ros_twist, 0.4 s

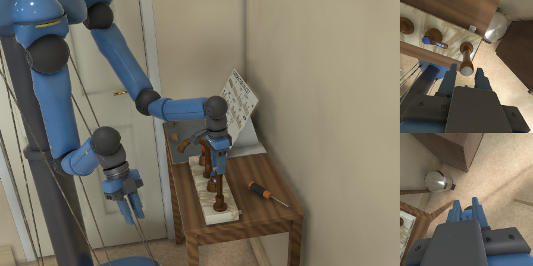R 331 -426 271, 29 -24 -93, -64 -77 0, 24. L 530 -77 213, 0 0 -100, 44 -90 1, 39. Base. Camera 654 -1325 1009, -13 88 -47, 99 12 -6

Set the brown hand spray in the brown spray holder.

right_twist: {linear: {x: 0.000, y: 0.000, z: 0.000}, angular: {x: 0.00, y: 0.00, z: 0.00}}
right_gripper: {position: 0.024}
left_twist: {linear: {x: -0.117, y: 0.075, z: 0.053}, angular: {x: -0.22, y: -0.32, z: 0.00}}
left_gripper: {position: 0.039}
cmd_vel: {linear: {x: 0.000, y: 0.000}, angular: {z: 0.000}}
